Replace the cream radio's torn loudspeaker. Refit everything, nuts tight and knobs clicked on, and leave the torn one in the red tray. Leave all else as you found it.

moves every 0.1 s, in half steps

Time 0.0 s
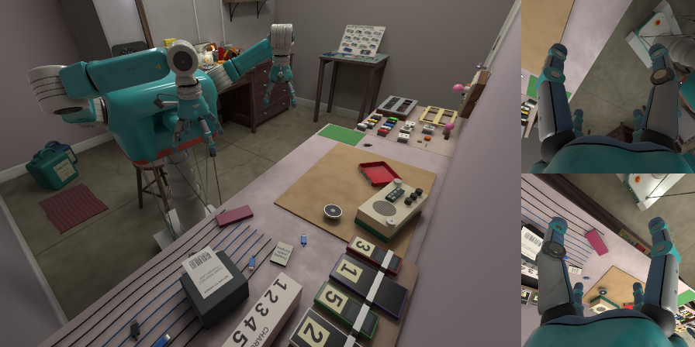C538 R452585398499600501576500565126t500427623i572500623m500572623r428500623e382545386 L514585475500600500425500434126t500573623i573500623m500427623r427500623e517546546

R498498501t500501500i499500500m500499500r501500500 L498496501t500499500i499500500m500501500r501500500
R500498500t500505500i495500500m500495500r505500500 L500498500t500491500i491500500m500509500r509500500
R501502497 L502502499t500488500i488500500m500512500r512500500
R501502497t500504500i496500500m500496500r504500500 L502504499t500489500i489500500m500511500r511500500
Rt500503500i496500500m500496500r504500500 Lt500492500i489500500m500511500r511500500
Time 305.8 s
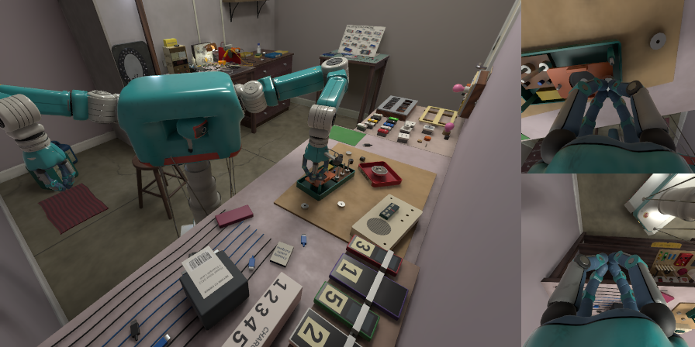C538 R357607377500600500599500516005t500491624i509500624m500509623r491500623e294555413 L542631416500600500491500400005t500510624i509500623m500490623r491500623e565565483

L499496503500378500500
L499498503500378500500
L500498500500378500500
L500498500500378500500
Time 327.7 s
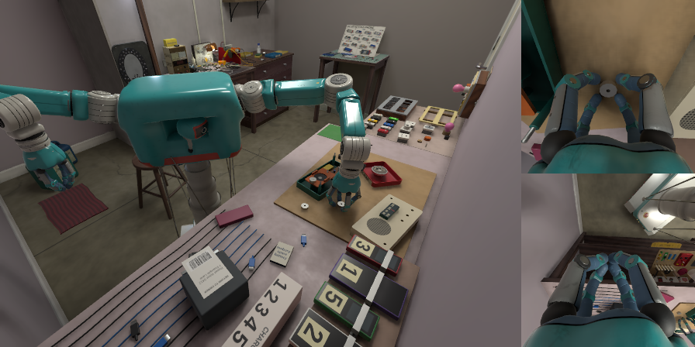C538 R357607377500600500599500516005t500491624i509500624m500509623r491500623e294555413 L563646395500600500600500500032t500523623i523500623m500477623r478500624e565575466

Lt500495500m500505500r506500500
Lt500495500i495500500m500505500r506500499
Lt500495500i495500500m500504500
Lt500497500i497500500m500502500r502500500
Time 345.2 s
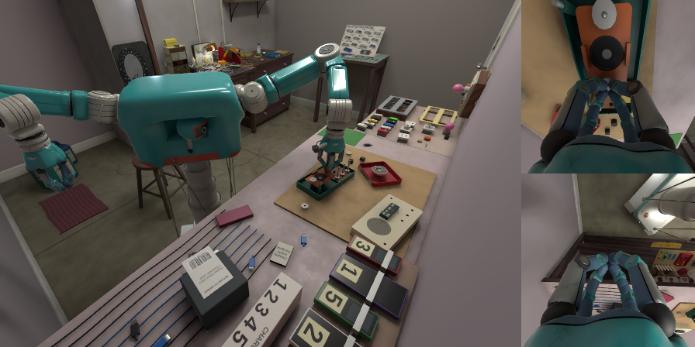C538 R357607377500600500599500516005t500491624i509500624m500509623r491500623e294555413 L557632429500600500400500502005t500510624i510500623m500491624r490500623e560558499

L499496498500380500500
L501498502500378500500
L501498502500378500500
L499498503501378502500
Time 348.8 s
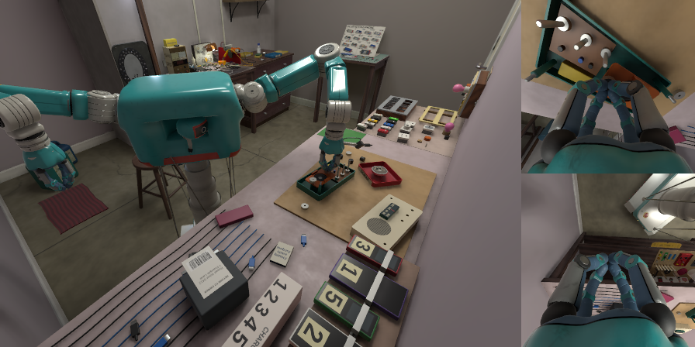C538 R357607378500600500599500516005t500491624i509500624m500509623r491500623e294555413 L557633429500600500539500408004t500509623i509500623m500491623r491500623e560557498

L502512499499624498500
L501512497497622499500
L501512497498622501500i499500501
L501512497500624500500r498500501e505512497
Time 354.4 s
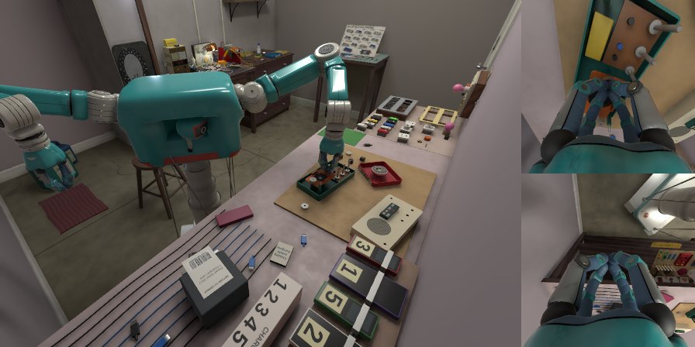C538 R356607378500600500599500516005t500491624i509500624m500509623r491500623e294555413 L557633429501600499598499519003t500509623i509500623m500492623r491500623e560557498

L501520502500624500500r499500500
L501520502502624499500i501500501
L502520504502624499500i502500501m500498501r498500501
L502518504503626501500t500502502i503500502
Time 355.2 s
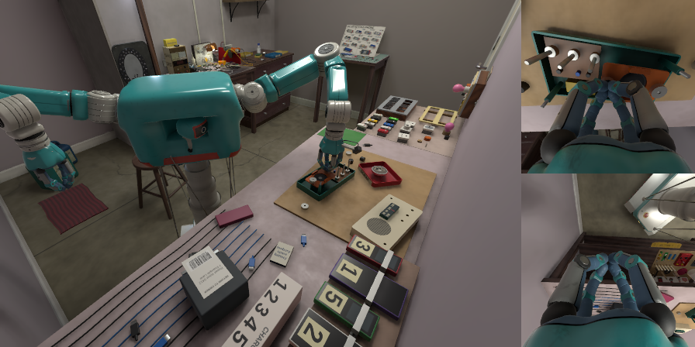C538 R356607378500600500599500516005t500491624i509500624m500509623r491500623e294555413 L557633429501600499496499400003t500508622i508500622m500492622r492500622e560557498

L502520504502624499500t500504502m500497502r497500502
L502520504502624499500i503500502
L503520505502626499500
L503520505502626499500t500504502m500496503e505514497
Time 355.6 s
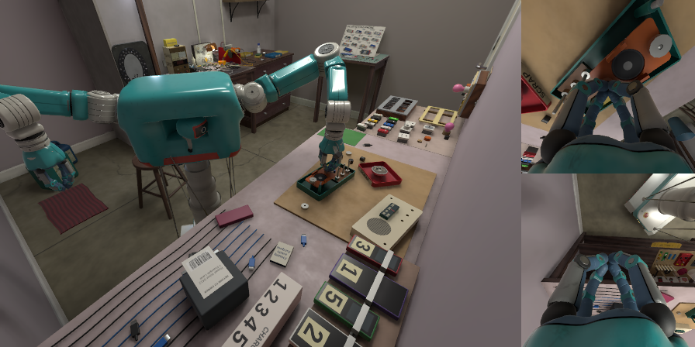C538 R356607378500600500599500516005t500491624i509500624m500509623r491500623e294555413 L557633429501600499419500441003t500509623i508500623m500492622r492500622e560557498

L503520505502624499500i504500502
L502520504502624499500t500502501r496500503
L502520504503624501500t500501501
L502520504503626501500m500494503r495500503
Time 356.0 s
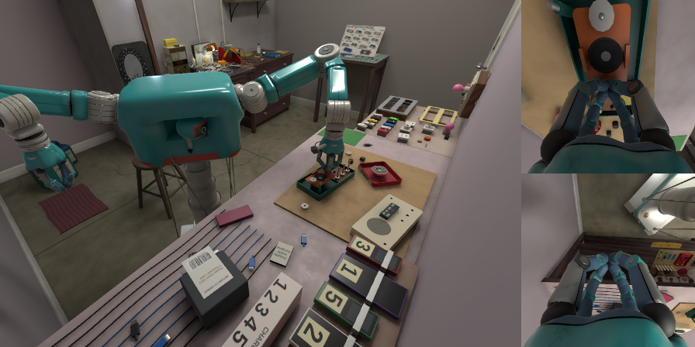C538 R356607378500600500599500516005t500491624i509500624m500509623r491500623e294555413 L557633429500600499403501526004t500510624i508500623m500492623r493500622e560558498

L502520504502626499500i504500502
L502520504502624499500
L504520503502624499500i505500503
L504520503502616499500t500501500m500494503r494500503
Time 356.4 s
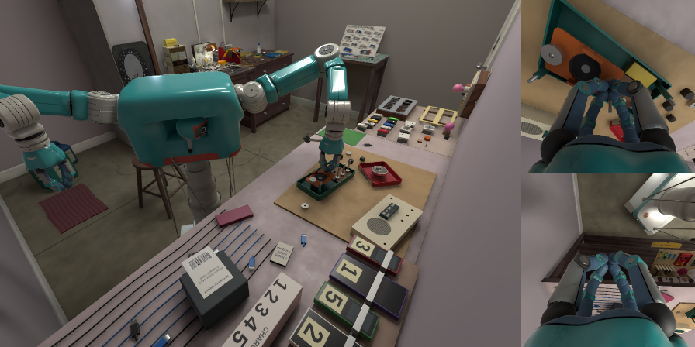C538 R356607378500600500599500516005t500491624i509500624m500509623r491500623e294555413 L557633429500600499460501592005t500510624i509500623m500492623r492500623e560558498

L504520503502576499500t500500501
Lt500499500m500494503r494500503
L504520503501508502500
Lm500494503r494500503
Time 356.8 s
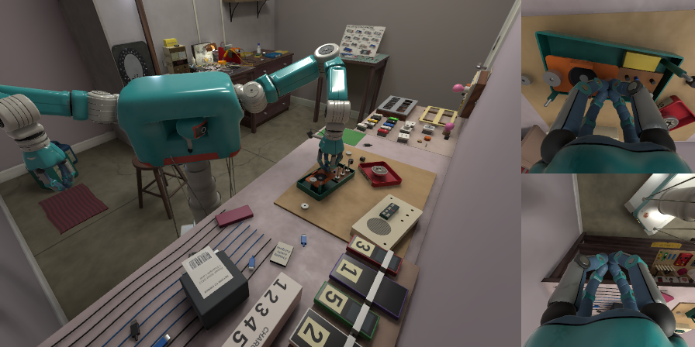C538 R356607378500600500599500516005t500491624i509500624m500509623r491500623e294555413 L557633429500600499492501600006t500511624i508500623m500491623r492500623e560557498

Lt500498499i506500503r493500503
hold
L505506502
L505494502502496499500t500497499
L503492501502464499500t500497498i506500502
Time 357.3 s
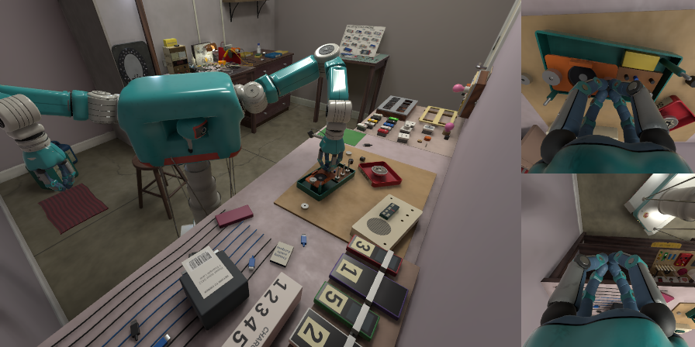C538 R357607377500600500599500516005t500491624i509500624m500509623r491500623e294555413 L557632429500600500490500600007t500510624i511500625m500489625r489500624e560557499

L498494501500438500500t500499499i503500501m500497501r497500501
L498496501500452500500i497500498m500503498r503500498
Li496500498m500504498r505500498
Li496500498m500504498
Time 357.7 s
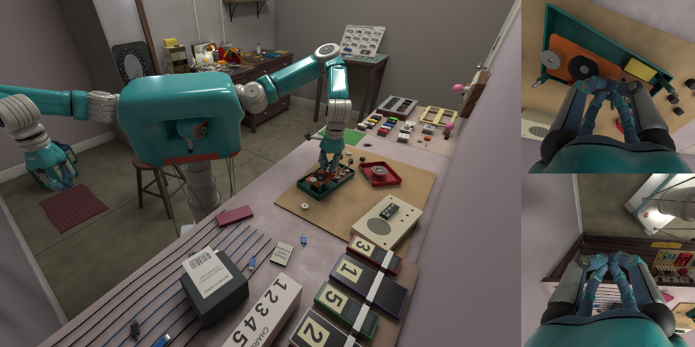C538 R357607377500600500599500516005t500491624i509500624m500509623r491500623e294555413 L557632429500600500461500592007t500509623i512500624m500488624r488500624e560557498

hold
L501498502500496500500t500505500i503500499m500497499r497500499
L501498502500482500500t500513501i512500500m500488500r488500500
L500498500500468500500t500514501i513500500m500487500r487500500
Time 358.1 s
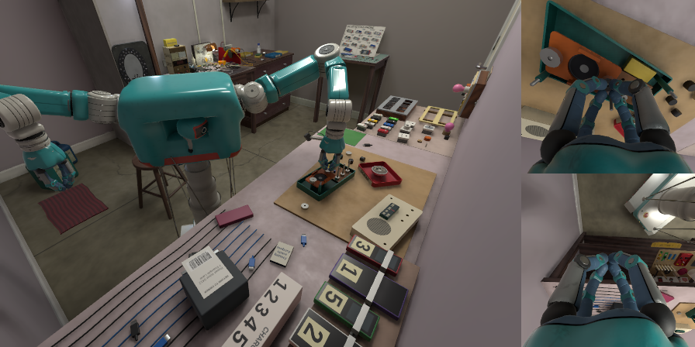C538 R357607377500600500599500516005t500491624i509500624m500509623r491500623e294555413 L557632429500600500455500589013t500514623i513500623m500487623r487500623e560557498

L500498500498460501500
L500500500498458501500t500504500
L499502503500458500500
L499504503501458502500
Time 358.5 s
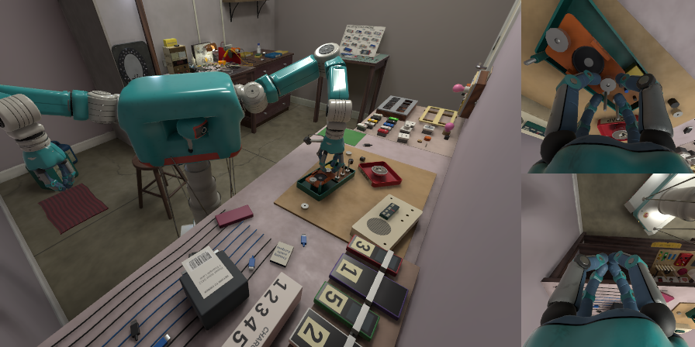C538 R357607377500600500599500516005t500491624i509500624m500509623r491500623e294555413 L557632429500600500430501572032t500523623i523500623m500477623r477500623e560557498

L498508501501460502500
L500510500500466500500
L500508500500480500500
L501506502500492500500
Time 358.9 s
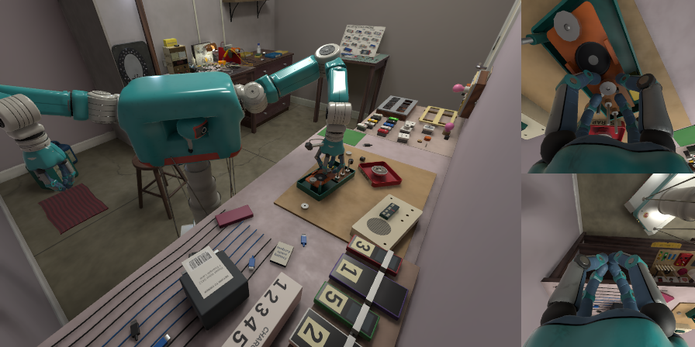C538 R357607377500600500599500516005t500491624i509500624m500509623r491500623e294555413 L557634429500600500415500553032t500523623i523500623m500477623r477500624e560558498

L501504502
hold
hold
hold
Lt500494500i495500500m500505500r506500500
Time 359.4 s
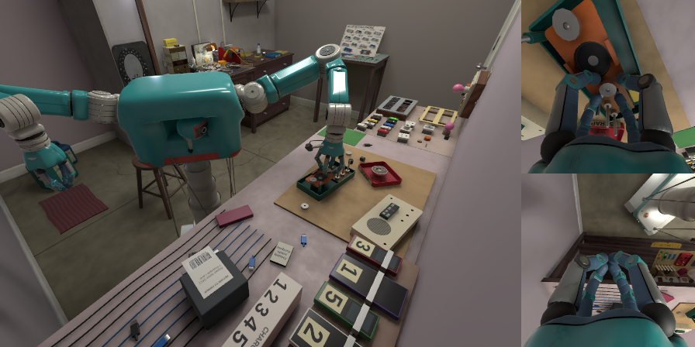C538 R357607377500600500599500516005t500491624i509500624m500509623r491500623e294555413 L557635429500600500415500553032t500523623i523500623m500477623r477500624e561558498

hold
Lt500494500i495500500m500506500r506500500
Lt500495500i495500500m500506500r506500500
Lt500498499m500503499r503500499
Lt500489494i485500492m500515492r516500491
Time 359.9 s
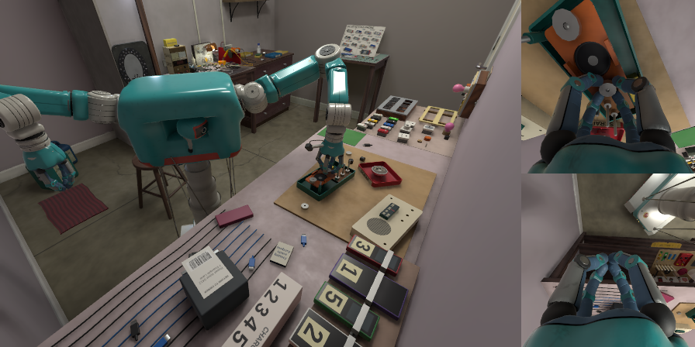C538 R357607377500600500599500516005t500491624i509500624m500509623r491500623e294555413 L557635429500600500415500553022t500517624i518500624m500482624r483500624e561558498

Lt500480488i472500482m500528482r528500481
Lt500476484i468500476m500532476r532500476
L498498501500504500500t500475483i466500474m500534474r533500474
L498502501500508500500i465500472m500535473r533500474
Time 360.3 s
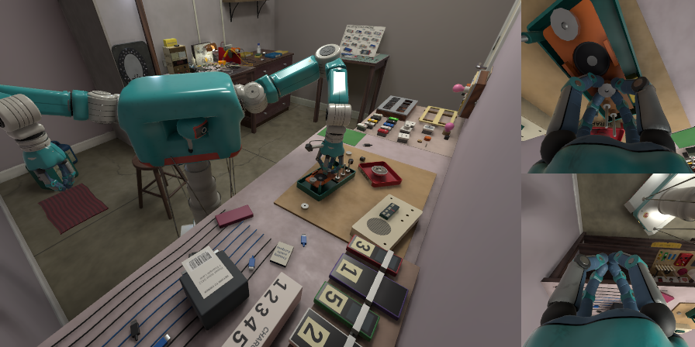C538 R357607377500600500599500516005t500491624i509500624m500509623r491500623e294555413 L557635429500600500415500553017t500514622i517500623m500483623r486500622e561558498

L500504500500522500500i464500472r532500475
L500504500500544500500i465500472
L499506498500546500500
L497506499500530500500
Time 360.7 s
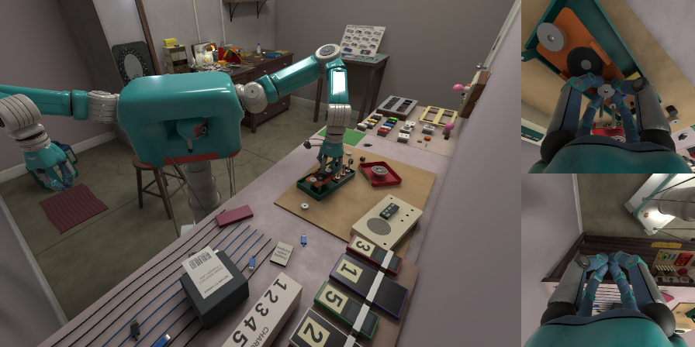C538 R357607378500600500599500516005t500491624i509500624m500509623r491500623e294555413 L558636429500600500431500572017t500513622i517500622m500483623r487500622e561558497

L497504499500514500500
hold
hold
L497504499501530502500
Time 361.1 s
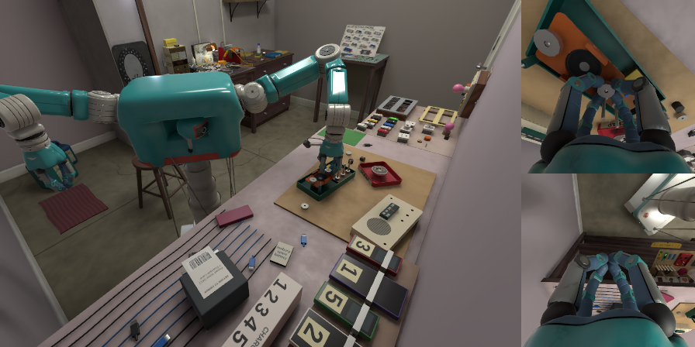C538 R357607378500600500599500516005t500491624i509500624m500509623r491500623e294555413 L558636429501600499435501576017t500513621i517500622m500483623r487500622e561558498

L497504499500552500500
L497504499500542500500t500478485i465499473m501535472r531499476
L497504499501520502500i465499473m501535472r531499476
Li465499472m501536472r531499476
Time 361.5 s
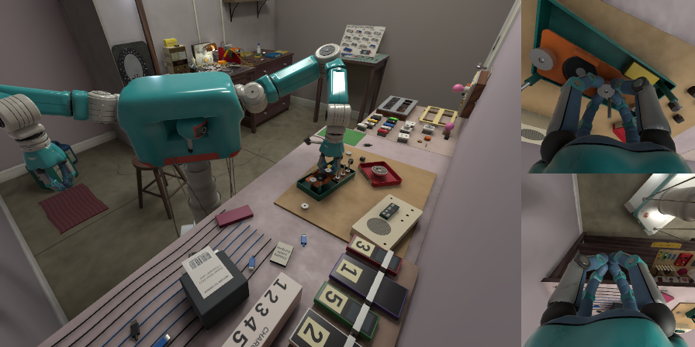C538 R357607378500600500599500516005t500491624i509500624m500509623r491500623e294555413 L558636429500600499456501590017t500513621i517500622m500483622r487500622e561558498

Li465499472m501536472r531499476
Li465499472m501535472r531499476
Li465499472m502536472r531499476
L497504499500506500500i465499472m502536472r531498476
L497504499500528500500i465498472m502536472r531498476
L497504499500548500500t501478486i465498472m502536472r531498476
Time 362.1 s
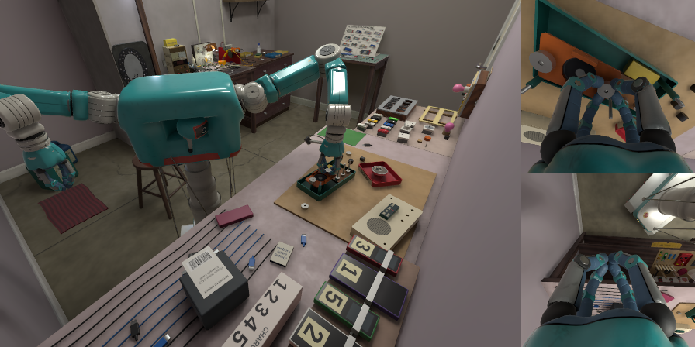C538 R357607378500600500599500516005t500491624i509500624m500509623r491500623e294555413 L558636429500600499464501593017t500513621i517500622m500483622r487500622e561558498

L496504500500540500500i465498472m502536472r531498476
L496504500501520502500i465498472m502536472r531498476
L496504500503508501500t501479486i465498472m502536472r531498476
Lt501479486i465498473m502536472r531498477
